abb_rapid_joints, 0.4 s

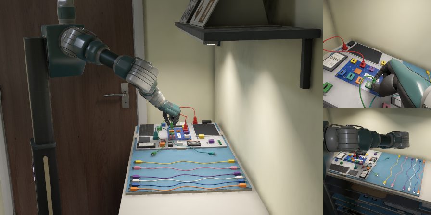R joints 59 55 -96 118 14 -60 117, 486 -115 95, 12 34 -93, 94 -35 -1, 4, tips 15 33 124, 16 60 125, 7 44 64, -10 43 56, -22 41 52. Torso joints 856. Camera -209 -1780 593, 35 91 -23, 93 -37 -3
MoveAbsJ [58.6,54.8,-96.4,118.4,13.8,-60.0,116.7], vmax, fine, tool0;
g_MoveTo 3.8;
Set_thumb [15.5,33.3,124.4];
Set_index [15.6,59.9,125.3];
Set_middle [6.6,44.4,63.6];
Set_ring [-9.9,43.0,56.0];
Set_little [-22.0,41.4,51.5];
Set_torso [856.3];

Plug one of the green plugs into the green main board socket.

MoveAbsJ [57.9,54.5,-96.5,117.8,13.0,-59.7,117.0], vmax, fine, tool0;
g_MoveTo 0.0;
Set_thumb [16.5,41.8,122.2];
Set_index [16.5,51.8,122.7];
Set_middle [6.6,44.4,63.7];
Set_ring [-10.2,42.5,56.2];
Set_little [-21.0,40.5,51.6];
